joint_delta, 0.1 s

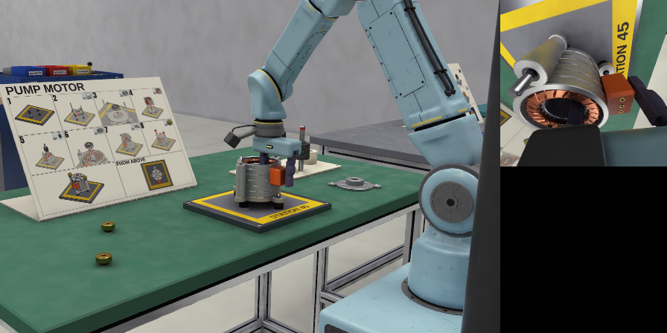R joints -7 24 -11 115 -5 49 68, 498 -12 81, 0 2 -100, -100 0 0, 58. Torso joints 482. Camera -304 899 382, 66 -71 -23, -73 -69 2

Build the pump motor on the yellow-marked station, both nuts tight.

R495478494478477551493500
